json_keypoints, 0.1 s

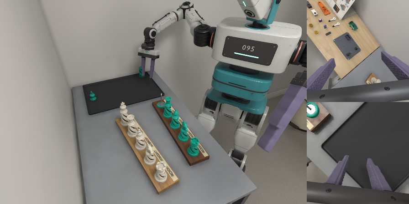R 150 -537 902, 22 2 -98, 5 -100 -1, 50. L 701 186 1220, 55 -14 -82, 38 -83 40, 128. Camera 1008 80 1506, -65 -44 -62, -55 84 -1
{"right": {"points": [124.0, -540.4, 1019.1, 148.6, -502.5, 902.6, 152.4, -572.5, 901.7]}, "left": {"points": [634.9, 203.7, 1318.9, 729.1, 124.5, 1250.0, 673.2, 248.1, 1190.7]}}

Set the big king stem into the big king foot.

{"right": {"points": [101.0, -576.7, 1030.0, 124.3, -541.7, 912.3, 114.3, -611.0, 910.5]}, "left": {"points": [635.0, 203.5, 1318.8, 729.2, 124.4, 1249.9, 673.2, 247.9, 1190.6]}}
